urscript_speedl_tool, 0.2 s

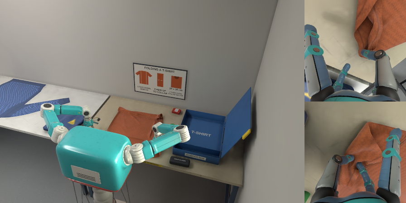R 36 1441 1395, 1 100 1, -92 0 39, 13, tips 0 -14 123, 92 0 112, 0 13 123, -93 0 111. L -542 1419 1578, 0 100 0, 86 0 -52, 41, tips 0 27 123, 96 0 109, 0 -27 123, -94 0 111. Base. Camera 1456, 0 58 82, 100 1 0

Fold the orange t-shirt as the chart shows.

speedl(in_tool([0.000, 0.000, 0.000, 0.00, 0.00, 0.00]), a=5) # right
rq_move(216) # right
set_thumb([0.000, 0.000, 0.000]) # right
set_index([0.000, 0.000, 0.000]) # right
set_middle([0.000, 0.000, 0.000]) # right
set_ring([0.000, 0.000, 0.000]) # right
speedl(in_tool([-0.036, 0.067, -0.011, -0.01, -0.02, 0.50]), a=5) # left
rq_move(172) # left
set_thumb([0.000, 0.000, 0.000]) # left
set_index([0.000, 0.000, 0.000]) # left
set_middle([0.000, 0.000, 0.000]) # left
set_ring([0.000, 0.000, 0.000]) # left
set_base([0.000, 0.000, 0.00])
